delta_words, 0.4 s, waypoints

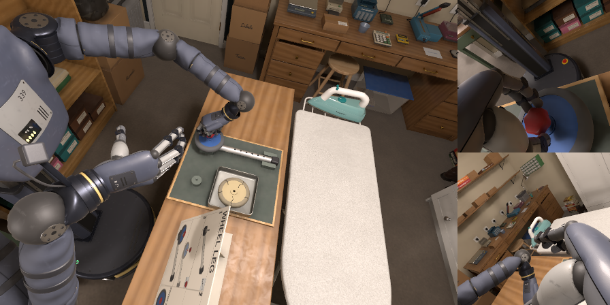R -113 398 296, 6 27 96, 100 -7 -4, 96, tips 15 -12 123, 21 106 124, 4 106 125, -13 107 122, -28 104 102. L 15 779 599, 0 100 0, 100 0 9, 34, tips 15 -23 124, 25 -71 125, 6 -73 126, -10 -43 56, -22 -41 51. Camera 888, 10 83 54, 99 -11 0

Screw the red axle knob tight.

R away 1 L left 2 ccw 50 open 11t500507500i499495500m500496499r500503507l501503506
